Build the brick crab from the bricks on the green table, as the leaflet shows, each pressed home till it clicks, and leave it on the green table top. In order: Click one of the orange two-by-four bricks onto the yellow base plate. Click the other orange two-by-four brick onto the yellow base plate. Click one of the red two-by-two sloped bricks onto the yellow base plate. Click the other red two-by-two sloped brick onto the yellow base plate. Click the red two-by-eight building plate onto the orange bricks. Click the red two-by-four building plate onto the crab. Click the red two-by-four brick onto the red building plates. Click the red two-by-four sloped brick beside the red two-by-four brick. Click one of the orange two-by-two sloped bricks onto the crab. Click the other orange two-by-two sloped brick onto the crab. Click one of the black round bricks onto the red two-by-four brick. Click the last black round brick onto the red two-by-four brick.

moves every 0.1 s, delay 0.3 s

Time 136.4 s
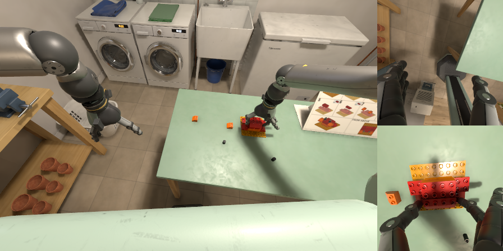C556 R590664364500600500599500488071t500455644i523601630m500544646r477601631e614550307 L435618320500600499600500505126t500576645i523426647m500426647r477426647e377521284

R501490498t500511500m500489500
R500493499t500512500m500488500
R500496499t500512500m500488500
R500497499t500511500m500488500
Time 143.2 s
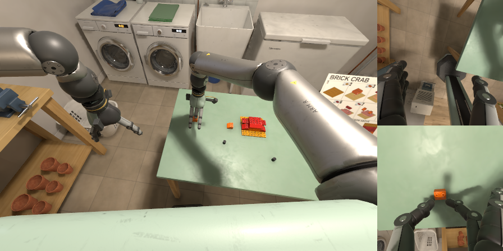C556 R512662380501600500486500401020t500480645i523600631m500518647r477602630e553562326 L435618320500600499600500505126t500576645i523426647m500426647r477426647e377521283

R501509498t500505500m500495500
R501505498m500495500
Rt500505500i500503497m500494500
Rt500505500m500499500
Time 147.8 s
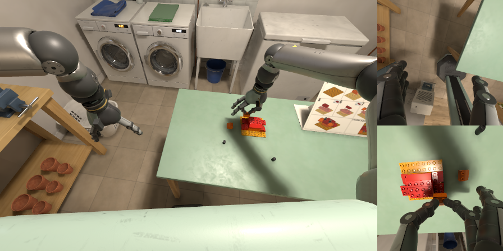C556 R578653375501600500401501512007t500489645i523578645m500514647r477577645e606552313 L435618320500600499600500505126t500576645i523426647m500426647r477426647e377521283

R501503498
R501507499
R500509499
R500509498
R501507498501500500500
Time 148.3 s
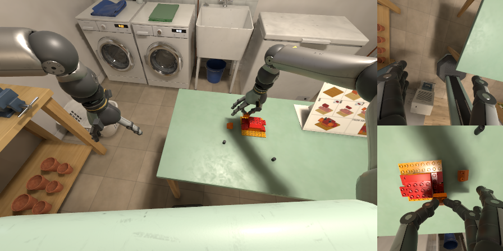C556 R578653375500600499401500512007t500489645i523578645m500514647r477577645e606552313 L435618320500600499600500505126t500576645i523426647m500426647r477426647e377521283

R501505499
R501503499
R501502499
hold
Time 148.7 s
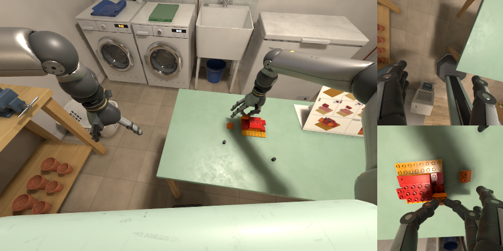C556 R578657375500600500401500512007t500489645i523578645m500514647r477577645e605554313 L435618320500600499600500505126t500576645i523426647m500426647r477426647e377521283

hold
hold
hold
hold
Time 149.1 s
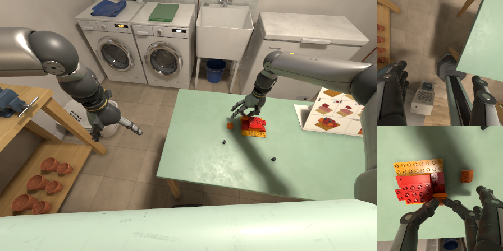C556 R579659375500600500401500512007t500489645i523578645m500514647r477577645e605555313 L435618320500600499600500505126t500576645i523426647m500426647r477426647e377521283

hold
R501499498
R501500498
R501501499
R501502499
R500503499
R500503498
R500505498
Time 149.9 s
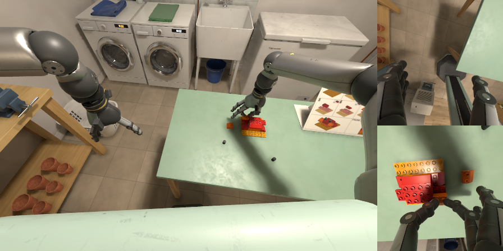C556 R579659375500600500401500512007t500489645i523578645m500514647r477577645e606555313 L435618320500600499600500505126t500576645i523426647m500426647r477426647e377521283

R500506499
hold
R500504498
hold
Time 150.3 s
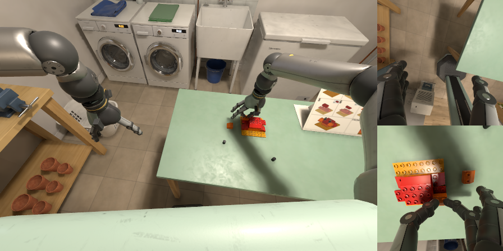C556 R579660375500600500401500512007t500489645i523578645m500514647r477577645e605556313 L435618320500600499600500505126t500576645i523426647m500426647r477426647e377521284

hold
R500501498t500507497i500502499m500487495r500503499
R500498498t500502498i500511494m500493497r500512494
R500496498t500496499i500521487m500499499r500518489
R500495498t500494500i500517489m500501500r500520487
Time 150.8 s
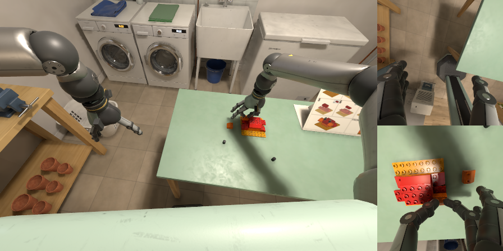C556 R579660375500600500401500512007t500489645i523578645m500514647r477577645e605556314 L435618320500600499600500505126t500576645i523426647m500426647r477426647e377521284

Rt500494500i500512491m500502500r500513491
Ri500508494r500509493
R500499499t500498500i500505497
Ri500503498
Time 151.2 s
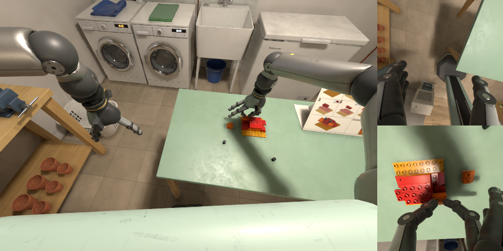C556 R579659374500600500401500512010t500486645i523596634m500514646r477597634e606556313 L435618320500600499600500505126t500576645i523426647m500426647r477426647e377521283

R500498499
R500494499
R499489499500501500500t500498500m500502500
R495488497500507500500m500503500
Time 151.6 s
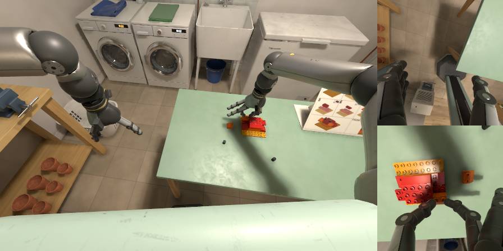C556 R579659375500600500401500512015t500483645i523602629m500515646r477602630e606555313 L435618320500600499600500505126t500576645i523426647m500426647r477426647e377521283

R490491495500516500500t500498500
R485495493499526500500
R481497493499534500500t500499500e493504504
R478498492500538500500e493499504
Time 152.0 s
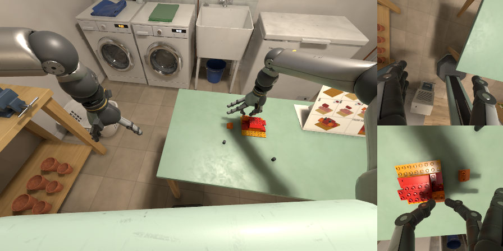C556 R578655374500600500402500520018t500482645i523603629m500517646r477602629e606554313 L435618320500600499600500505126t500576645i523426647m500426647r477426647e377521283

R478499492500540500500e492500505
R479502491500542500500e492505505
R480505491500542500500e492504504
R483508493500541501500e491504506
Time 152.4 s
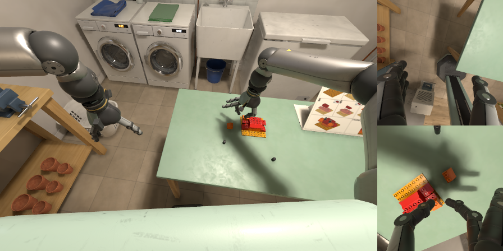C556 R569655371500600500424500565020t500481645i523602629m500518646r477602629e605555313 L435618320500600499600500505126t500576645i523426647m500426647r477426647e377521283

R487510495500541501500
R493512496500535500500
R498511498500527500500
R500507499500517501500
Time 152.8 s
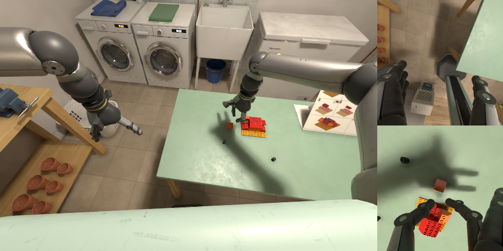C556 R562658369500600500477500597020t500480645i523602629m500518646r477602629e603556315 L435618320500600499600500505126t500576645i523426647m500426647r477426647e377521283

R500503499500509501500
R500501499500504500500
hold
R500499499
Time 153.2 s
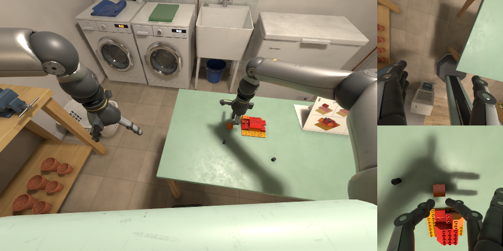C556 R560662368499600500512500599020t500480645i523602629m500518646r477602629e602561315 L435618320500600499600500505126t500576645i523426647m500426647r477426647e377521283

hold
hold
R500505499
R500511499
R500514498
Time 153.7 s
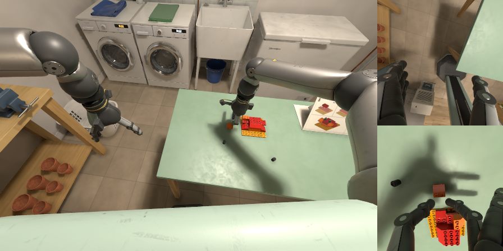C556 R560662368500600500514500599020t500480645i523602629m500518646r477602629e602561315 L435618320500600499600500505126t500576645i523426647m500426647r477426647e377521283

R501513499501500500500t500502500m500499500
R501509499t500505500m500495500
R500505499
Rt500505500m500495500
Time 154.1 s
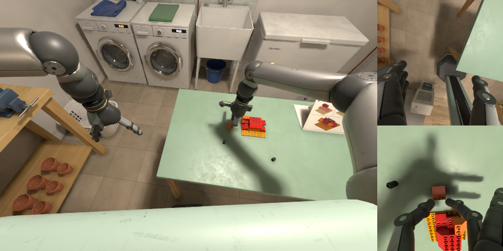C556 R560666368500600499514501599020t500480645i523602629m500518646r477602629e601564315 L435618320500600499600500505126t500576645i523426647m500426647r477426647e377521283

Rt500505500m500498500
Rt500505500m500500499
Rt500505500
Rt500506500
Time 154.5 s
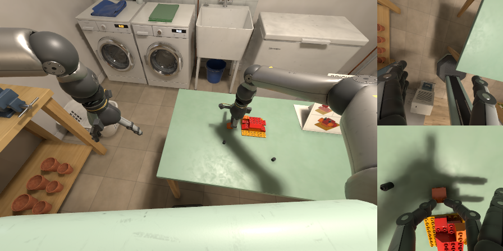C556 R560669368500600500514500599013t500484645i523602629m500515647r477602629e600565315 L435618320500600499600500505126t500576645i523426647m500426647r477426647e377521284

Rt500506499
R501501499t500507499m500501500
Rt500503499m500498500
Rt500506497i500499501m500493498r500498501
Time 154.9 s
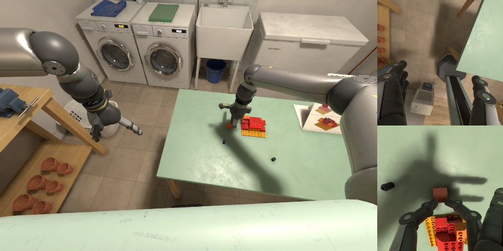C556 R560669368500600500514500599011t500487646i523602629m500516646r477602629e600565315 L435618320500600499600500505126t500576645i523426647m500426647r477426647e377521284

Rt500507496i500495504m500488496r500495504
R501500499t500508496i500492506m500487495r500494505
R501495499r500494505
R501490498500499500500i500494505r500494505
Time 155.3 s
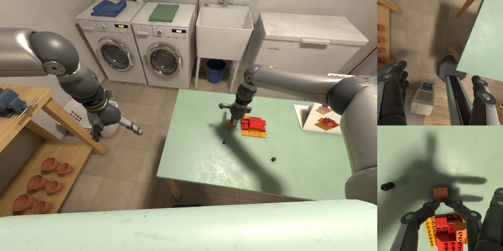C556 R561669368500600500514500599007t500491645i523602630m500516646r477601631e600565315 L435618320500600499600500505126t500576645i523426647m500426647r477426647e377521284

R500487498500492500500i500493504r500493505
R501486499500484500500i500493504r500493504
R503486500500475500500i500493504r500493504e499486503
R505485499500467499500i500493504r500493504
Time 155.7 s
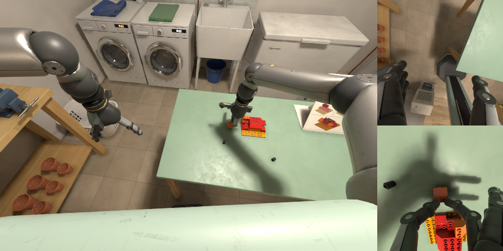C556 R561666368500600500512500599007t500491645i523594636m500516646r477594636e601564315 L435618320500600499600500505126t500576645i523426647m500426647r477426647e377521283

R507484500500461499500i500493504r500493504
R510486499500459500500i500493504r500493504
R512487500500458500500i500494503r500494503
R513488500500459500500e502484499
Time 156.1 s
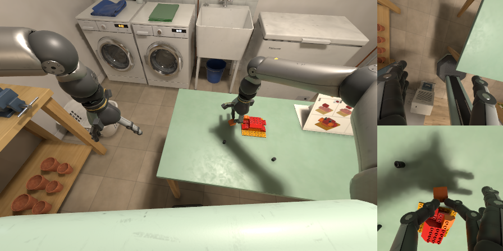C556 R562660368500600500471500596007t500491645i523585641m500516646r477586641e602558315 L435618320500600499600500505126t500576645i523426647m500426647r477426647e377521283

R513489500500459500500
R513491500500459500500
R514492500500458499500
R515492500500459499500
